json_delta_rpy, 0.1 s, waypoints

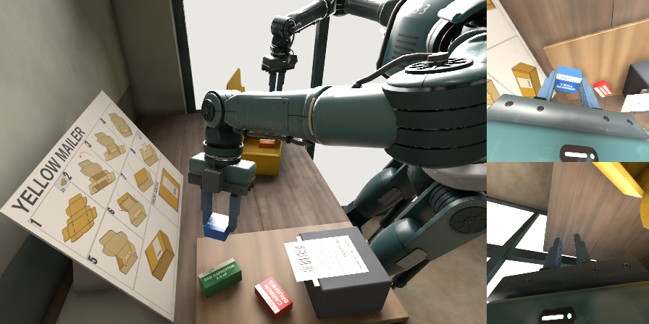R 441 -248 953, 9 -7 -99, 67 75 1, 24. L 459 397 911, 4 24 -97, -99 14 -1, 41. Base. Camera 314 782 1296, 20 -82 -53, -97 -22 -3

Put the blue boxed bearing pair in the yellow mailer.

{"right": {"position": {"x": -0.2, "y": 0.0, "z": -0.5}, "rotation": {"roll": 0.3, "pitch": 0.2, "yaw": -0.1}}, "left": {"position": {"x": -11.8, "y": -69.2, "z": 39.6}, "rotation": {"roll": -0.1, "pitch": 0.3, "yaw": -11.5}, "grip": 0.33}, "base": {"forward": 0.6, "left": -0.3, "turn_left": 0.0}}
